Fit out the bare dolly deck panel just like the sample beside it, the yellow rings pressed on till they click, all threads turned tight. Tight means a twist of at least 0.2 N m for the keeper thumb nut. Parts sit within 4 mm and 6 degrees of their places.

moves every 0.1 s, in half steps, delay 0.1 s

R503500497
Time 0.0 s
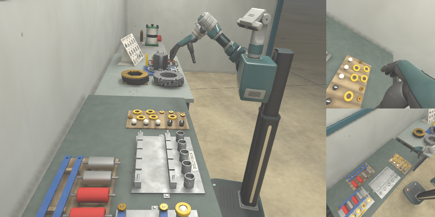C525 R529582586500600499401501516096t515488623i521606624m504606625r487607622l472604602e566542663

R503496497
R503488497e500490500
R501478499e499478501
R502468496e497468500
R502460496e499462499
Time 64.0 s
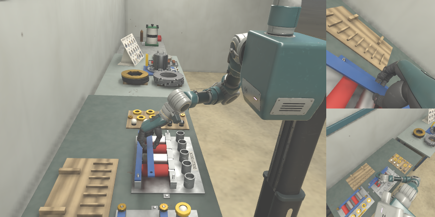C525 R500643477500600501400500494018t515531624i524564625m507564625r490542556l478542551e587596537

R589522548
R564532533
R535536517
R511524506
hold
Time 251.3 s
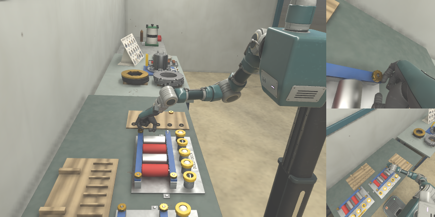C525 R486657529505600500407504536014t518526607i517567607m507544574r490541566l479539559e586607549

R442500514i500502501
R475500494i500500501
R498498472i500499500e492502494
R498498460
R489498459t507500500
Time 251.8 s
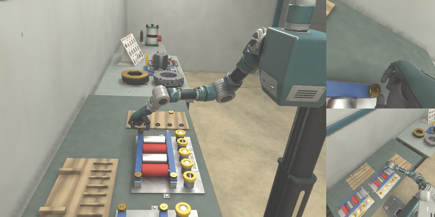C525 R481657529505600501407505536015t511525607i517567608m507544574r490541566l479539559e579607547

R474500464t509501499
R488498470t509504498
R533498474t504504497
R557498485t500501499
R534496507t497500500
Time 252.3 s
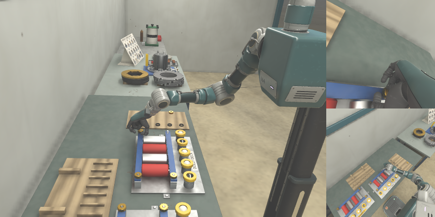C525 R484657520505600500407504536013t521527605i517567608m507544574r490541566l479539559e581609545

R508498523t497499501
R505502534
R516500540
R531500542
R517504539
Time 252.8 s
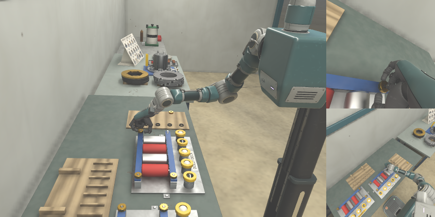C525 R486657527505600501407504536017t518527606i517574609m507544574r490541566l479539559e585607549

R472504526i499492498
R447500511i500497499
R469500485i500500499
R497500470i500501500
R500500462
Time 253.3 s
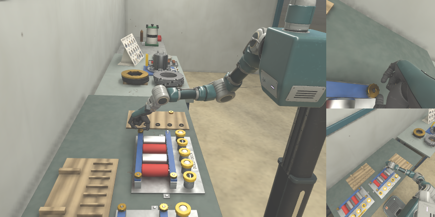C525 R481658530505600501407505537014t512526606i517567607m507544574r490541566l479539559e580607547

R488500461t506500500
R473500465t509500500
R487500468t509502499
R531498474t505504498
R556500483t500502499e540502520
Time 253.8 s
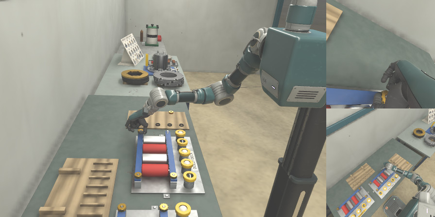C525 R480658521505600500407505536014t520526606i517567608m507544574r490541566l479539559e579609543

R534496510t497500500e522494520
R509498524
R505500534
R516500540
R530498543
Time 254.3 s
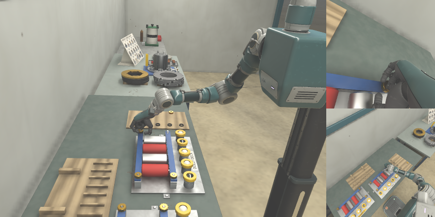C525 R484657522504600499406504534015t518526606i519570608m507544574r490541566l479539559e583608547

R515502549i497498500
R475506537i499491498
R450500514i500495499
R469498485i500499499
R497500473
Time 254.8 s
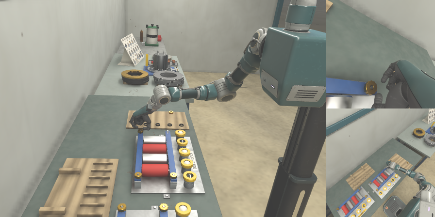C525 R481658531505600500407505537014t515526606i517567608m507544574r490541566l479539559e580606548

R508498476
R505498479t505500500
Rt506501500
Rt506501500
Rt505502499
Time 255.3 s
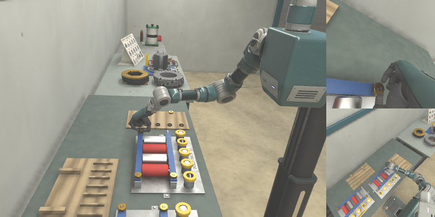C525 R482658527505600500407505536016t516525607i517567607m507544574r490541566l479539559e580607546

Rt505502499
hold
R494498497t502503499
R490498490t501504499
R484498483
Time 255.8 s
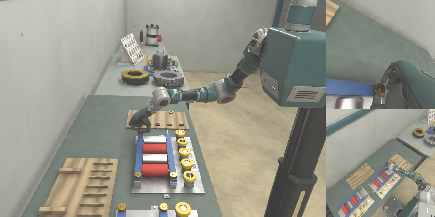C525 R481658526505600500407505536016t520524607i517567607m507544574r490541566l479539559e579608546

R474498481t500505498
R486498483t499505498
R532496476t498504498
R562496478t498500500
R540494498t498498501
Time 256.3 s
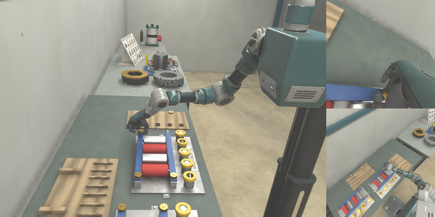C525 R485657520504600500407504536012t518529605i517569608m507544574r490541566l479539559e581609544

R507498516
R495500524t499498501
R499500523
Ri499501501
Ri499501501
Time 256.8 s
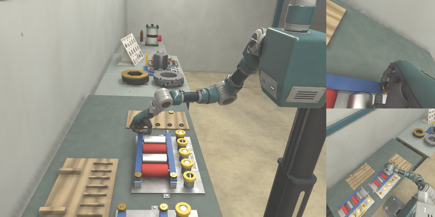C525 R483657522504600500406504535015t517526607i518569608m507544574r490541566l479539559e582608545

R508500512
R508502506
Ri499494499
hold
R510500505i500493498e501492510
